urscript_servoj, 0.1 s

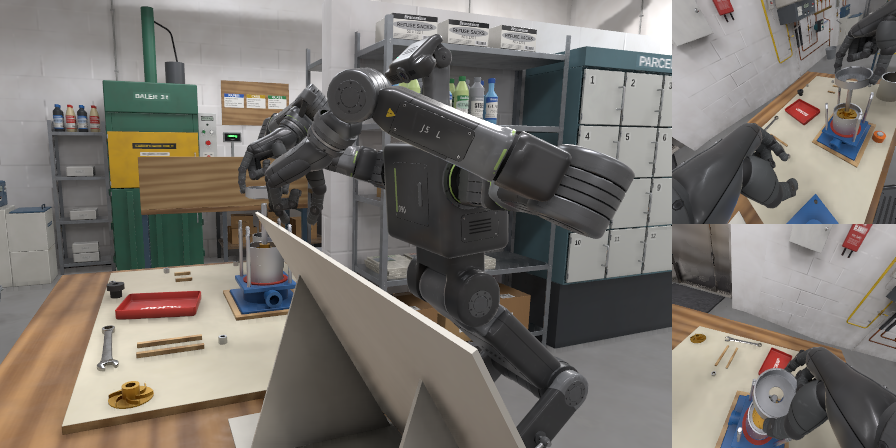R joints 110 27 -75 119 70 -96 108, 435 -6 258, 10 32 -94, 98 -22 3, 48, tips 16 5 125, 15 90 125, 6 45 62, -10 43 56, -22 42 51. L joints 97 71 -68 108 110 -73 16, 438 251 234, -17 -30 -94, -87 50 0, 16, tips 15 -25 124, 16 -68 126, 6 -43 74, -10 -40 66, -22 -39 60. Torso joints 242. Base. Camera 647 971 343, -35 -92 -16, -93 36 1
servoj([1.9264, 0.4712, -1.3065, 2.0751, 1.2290, -1.6764, 1.8886]) # right
rq_move(129) # right
set_thumb([0.016, 0.005, 0.125]) # right
set_index([0.015, 0.090, 0.125]) # right
set_middle([0.006, 0.045, 0.062]) # right
set_ring([-0.010, 0.043, 0.056]) # right
set_little([-0.022, 0.042, 0.051]) # right
servoj([1.6981, 1.2474, -1.1802, 1.8819, 1.9126, -1.2755, 0.2786]) # left
rq_move(213) # left
set_thumb([0.015, -0.025, 0.124]) # left
set_index([0.016, -0.068, 0.126]) # left
set_middle([0.006, -0.043, 0.074]) # left
set_ring([-0.010, -0.040, 0.066]) # left
set_little([-0.022, -0.039, 0.060]) # left
set_torso([0.242])
set_base([0.000, 0.000, 0.0000])

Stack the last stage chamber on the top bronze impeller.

servoj([1.9038, 0.4730, -1.3249, 2.1027, 1.1926, -1.6773, 1.9346]) # right
rq_move(170) # right
set_thumb([0.017, 0.017, 0.125]) # right
set_index([0.016, 0.078, 0.125]) # right
set_middle([0.006, 0.044, 0.063]) # right
set_ring([-0.010, 0.042, 0.056]) # right
set_little([-0.021, 0.041, 0.052]) # right
rq_move(212) # left
set_thumb([0.014, -0.024, 0.124]) # left
set_index([0.015, -0.068, 0.126]) # left
set_middle([0.006, -0.044, 0.074]) # left
set_little([-0.021, -0.039, 0.060]) # left
set_base([0.000, 0.000, 0.0003])
